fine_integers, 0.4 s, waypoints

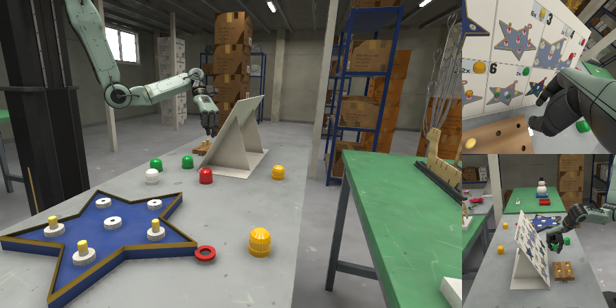R 527 155 104, 0 -1 -100, 59 -80 1, 14, tips 20 33 148, 20 79 150, 8 52 89, -14 48 80. Base. Camera 778 -913 330, -14 95 -28, 99 15 3
52701,15475,10381,29736,9780,-39,1385,1999,3279,14820,2031,7913,14986,830,5235,8932,-1366,4848,7976,0,0,0

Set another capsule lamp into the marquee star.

53290,26780,8144,29798,9949,15,1505,2038,3315,14819,2000,7925,14982,738,5244,8866,-1364,4847,7985,0,0,0
